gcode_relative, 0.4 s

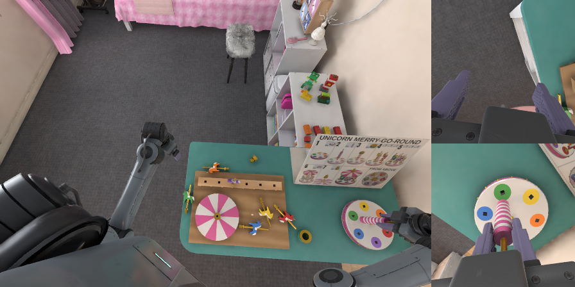R 536 -493 175, 4 -1 -100, 100 -3 4, 27. L 297 356 114, 0 0 -100, 0 -100 0, 94. Base. Head 35 69. Camera 206 32 881, 30 21 -93, 58 -82 0

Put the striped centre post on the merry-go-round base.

T1 G91 G1 X18.1 Y-44.4 Z-7.5 A0.3 B2.3 C8.0 S0.0
